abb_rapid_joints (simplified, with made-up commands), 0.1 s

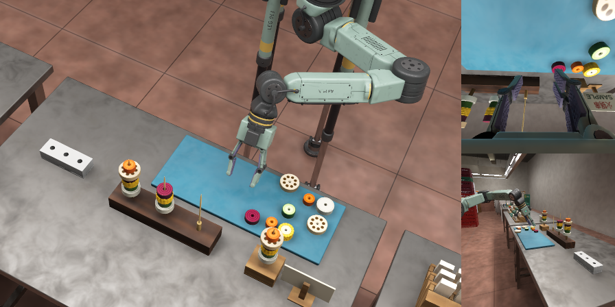R joints -51 101 82 124 104 77 116, 730 -109 111, 50 -11 -86, 21 98 0, 58. Torso joints 619. Base. Camera 1695 -49 1457, -60 -6 -80, -20 98 8
MoveAbsJ [-51.2,100.6,81.7,124.1,104.0,76.6,115.6], v10, fine, tool0;
g_MoveTo 57.7;
Set_torso [619.5];
Set_base [0.0,0.0,0.0];

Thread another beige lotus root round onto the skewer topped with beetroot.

MoveAbsJ [-60.1,98.7,82.0,130.6,105.3,76.5,115.6], v400, fine, tool0;
Set_torso [618.5];
Set_base [0.1,0.1,0.0];
